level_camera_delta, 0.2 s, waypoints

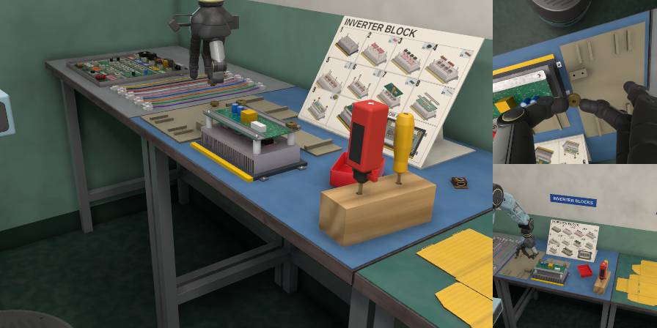R -82 323 1273, 0 100 1, -28 -1 96, 16, tips 0 -22 158, 30 95 176, 0 18 160, -30 95 176. Base. Camera 457, 0 40 92, 100 0 0

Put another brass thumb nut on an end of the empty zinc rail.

R498500463499461500485t500506497i500500500m500492496r500500500 B500500500
